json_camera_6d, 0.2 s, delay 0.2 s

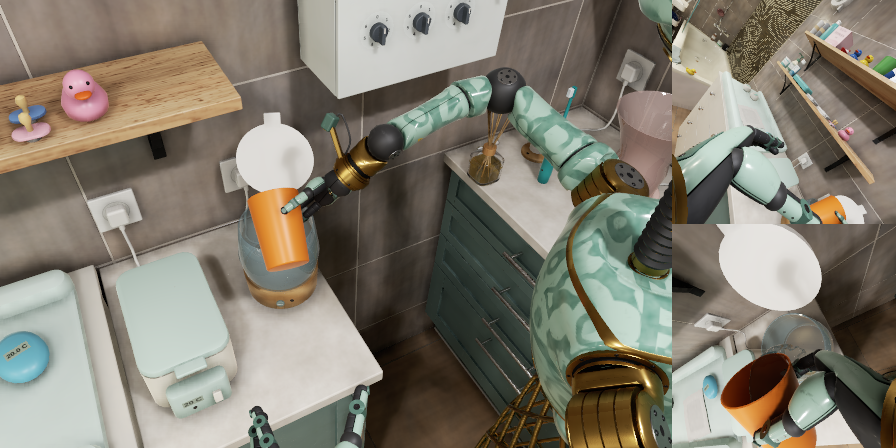R -82 -15 895, -81 54 -23, -10 27 96, 69, tips 10 0 105, 18 83 106, 4 80 105. L -24 168 496, -10 -69 72, 96 -26 -12, 81, tips 13 10 103, 18 -89 104, 3 -89 105. Camera 872, 0 -71 -71
{"right": {"position": [-0.082, -0.015, 0.895], "rotation": [-0.584, -0.795, 0.164, -0.098, 0.270, 0.958], "gripper": 0.069, "thumb": [0.010, 0.000, 0.105], "index": [0.018, 0.083, 0.106], "middle": [0.004, 0.080, 0.105]}, "left": {"position": [-0.024, 0.168, 0.496], "rotation": [-0.268, -0.679, -0.683, 0.958, -0.260, -0.117], "gripper": 0.081, "thumb": [0.013, 0.010, 0.103], "index": [0.018, -0.089, 0.104], "middle": [0.003, -0.089, 0.105]}}

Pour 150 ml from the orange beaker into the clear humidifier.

{"right": {"position": [-0.081, -0.015, 0.896], "rotation": [-0.591, -0.774, 0.229, -0.084, 0.342, 0.936], "gripper": 0.054, "thumb": [0.014, 0.020, 0.105], "index": [0.018, 0.072, 0.109], "middle": [0.004, 0.071, 0.105]}, "left": {"position": [-0.024, 0.168, 0.496], "rotation": [-0.267, -0.679, -0.684, 0.959, -0.260, -0.117], "gripper": 0.081, "thumb": [0.013, 0.010, 0.103], "index": [0.018, -0.089, 0.104], "middle": [0.003, -0.089, 0.105]}}
